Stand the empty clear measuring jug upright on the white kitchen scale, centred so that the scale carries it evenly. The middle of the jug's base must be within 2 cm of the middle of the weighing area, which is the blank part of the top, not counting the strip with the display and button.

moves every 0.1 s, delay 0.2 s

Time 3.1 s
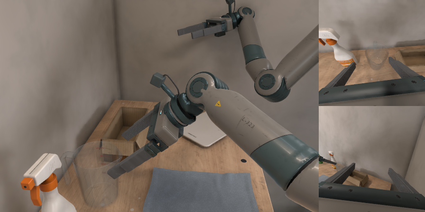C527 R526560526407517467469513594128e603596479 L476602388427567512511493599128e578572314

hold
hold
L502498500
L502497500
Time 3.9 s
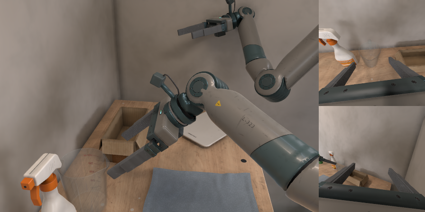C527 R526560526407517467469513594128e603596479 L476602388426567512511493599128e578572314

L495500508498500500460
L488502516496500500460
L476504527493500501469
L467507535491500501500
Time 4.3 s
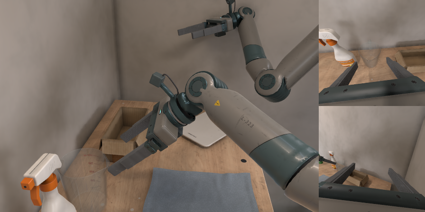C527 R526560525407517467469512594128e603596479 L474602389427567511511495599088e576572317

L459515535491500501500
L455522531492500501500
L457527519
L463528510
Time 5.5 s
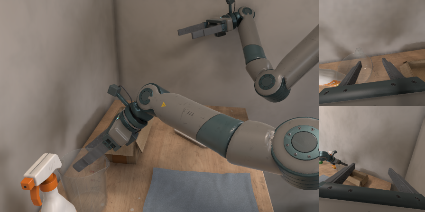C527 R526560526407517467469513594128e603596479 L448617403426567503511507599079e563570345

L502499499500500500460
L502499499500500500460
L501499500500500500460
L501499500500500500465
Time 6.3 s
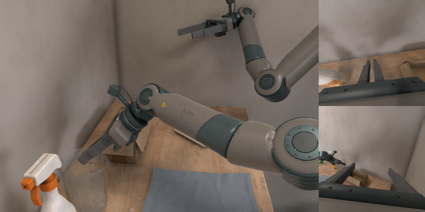C527 R526560526407517467469513594128e603596479 L448617403426567503511507599013e563570345

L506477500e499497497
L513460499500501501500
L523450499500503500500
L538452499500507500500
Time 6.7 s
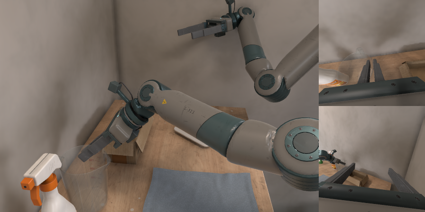C527 R525560526407518467469513594128e603596479 L450612403426567504511507599013e563569343

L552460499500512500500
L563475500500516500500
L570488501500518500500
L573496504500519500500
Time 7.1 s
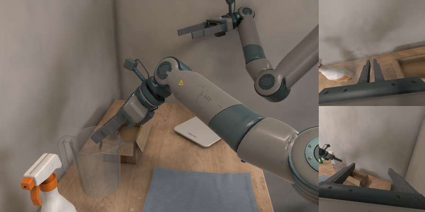C527 R526560526407517467469513594128e603596479 L464598403426567512522507597013e567567329

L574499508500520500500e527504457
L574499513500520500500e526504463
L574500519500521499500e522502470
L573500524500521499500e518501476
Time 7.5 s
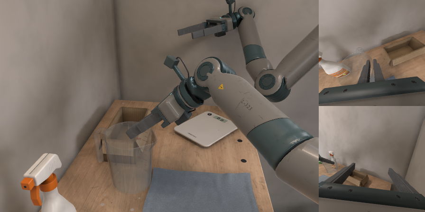C527 R526560525407517467469513594128e603596479 L488597405430566528542507590013e576569313

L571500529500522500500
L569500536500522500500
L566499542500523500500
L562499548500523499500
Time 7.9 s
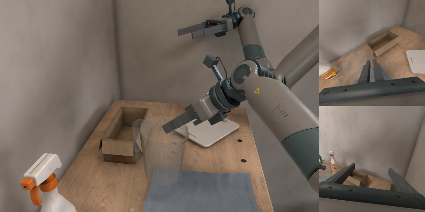C527 R526560525407517467469513594128e603596479 L512597414439566544563507578013e581569306

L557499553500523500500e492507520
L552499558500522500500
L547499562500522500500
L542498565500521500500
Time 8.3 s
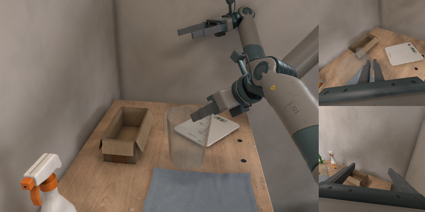C527 R526560525407517467469513594128e603596479 L531597430452567557580507559013e580571311

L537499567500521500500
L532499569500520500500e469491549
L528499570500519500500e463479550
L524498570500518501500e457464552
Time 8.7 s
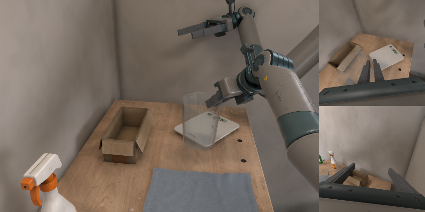C527 R526560526407518467469513594128e603596479 L544598453468567567592506538013e572572325

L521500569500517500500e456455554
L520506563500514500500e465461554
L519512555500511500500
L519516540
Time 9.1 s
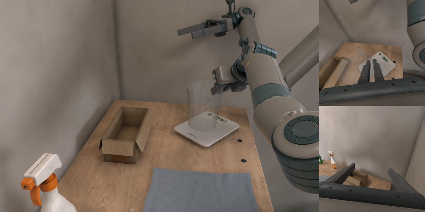C527 R526560526407518467469513594128e603596479 L551598476482567572598506519013e558560343

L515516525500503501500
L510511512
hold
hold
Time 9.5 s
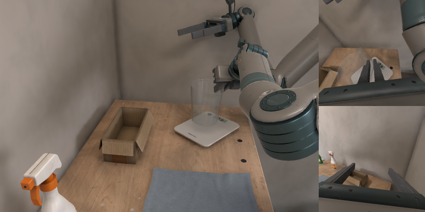C527 R526560526407517467469513594128e603596479 L556604487486567573599507513012e557561354

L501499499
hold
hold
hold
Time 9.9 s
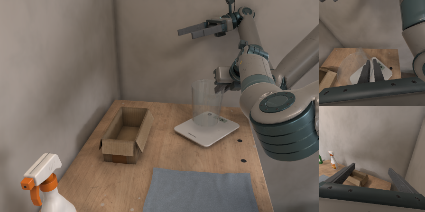C527 R526560526407517467469513594128e603596479 L556604488486567573599507513012e557561354

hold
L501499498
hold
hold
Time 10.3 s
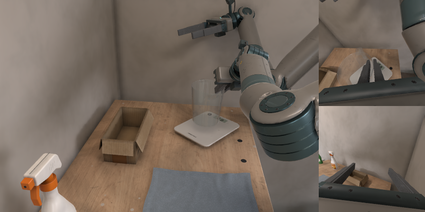C527 R526560526407517467469513594128e603596479 L556604488486567573599507513012e557561354

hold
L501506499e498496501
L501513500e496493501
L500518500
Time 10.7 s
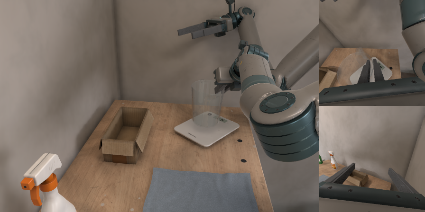C527 R526560526407517467469513594128e603596479 L556605488486567573599507513012e557561354

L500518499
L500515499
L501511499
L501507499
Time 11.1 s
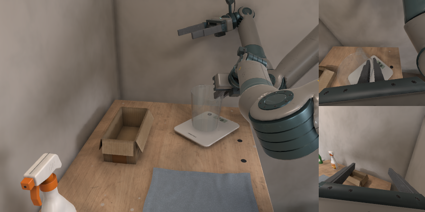C527 R526560526407517467469513594128e603596479 L556611488486567573599507513012e557561354

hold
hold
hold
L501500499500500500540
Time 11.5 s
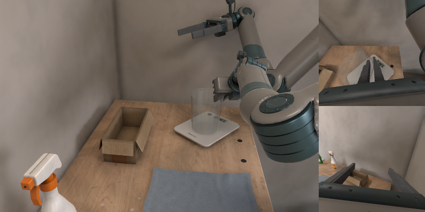C527 R526560526407517467469513594128e603596479 L556613488486567573599507513012e557562354

L500500499500500500540
L500500499500500500540
L501499500500500500515
hold
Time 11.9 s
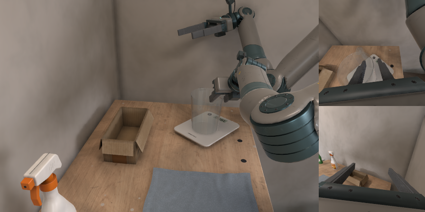C527 R526560526407517467469513594128e603596479 L556613488486567573599507513052e557562354

hold
hold
L501499499
hold
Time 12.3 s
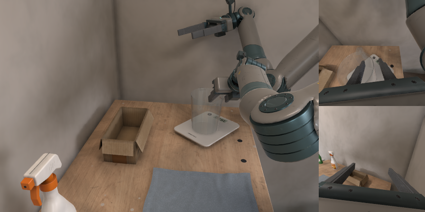C527 R526560526407517467469513594128e603596479 L556613488486567573599507513061e557562354

hold
L501498498
L502493493
L504487486500500500530
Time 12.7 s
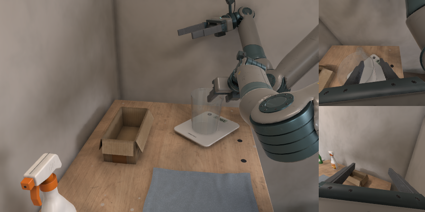C527 R526560526407517467469513594128e603596479 L556613488486567573599507513060e557562354

L506478476
L507471468
L508464461
L509461458e498477460
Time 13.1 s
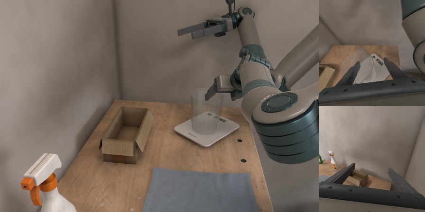C527 R526560526407517467469513594128e603596479 L557607481486567573599507513090e556559348

L510462459
L509465463
L507472471
L505479479
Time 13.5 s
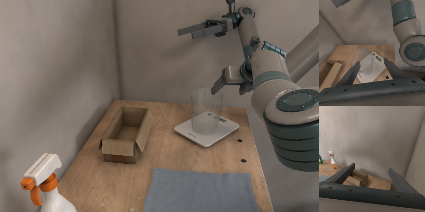C527 R526560526407517467469513594128e603596479 L560595468485567573599507513090e556551335

L504488488
hold
hold
hold
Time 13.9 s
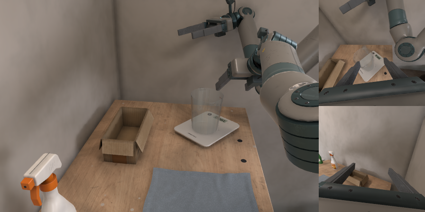C527 R526560526407517467469513594128e603596479 L561590462486567573599507513090e556547330

hold
hold
hold
hold
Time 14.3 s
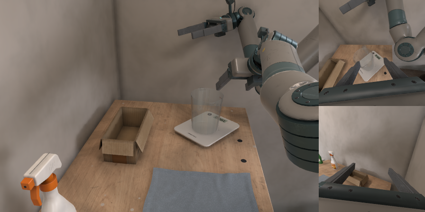C527 R526560526407517467469513594128e603596479 L561590462486567573599507513090e556547330

L501500501
hold
hold
hold
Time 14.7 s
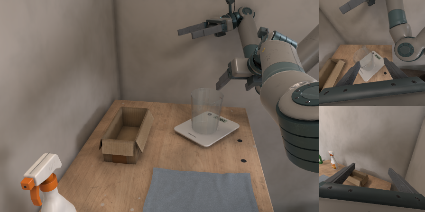C527 R526560526407517467469513594128e603596479 L561590462486567573599507513090e556547330

hold
hold
hold
hold
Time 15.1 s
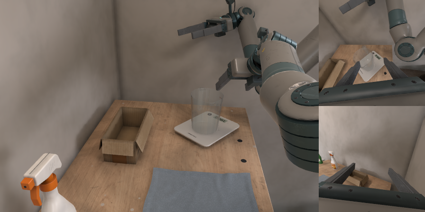C527 R526560526407517467469513594128e603596479 L561590462486567573599507513090e556547330

hold
hold
hold
hold
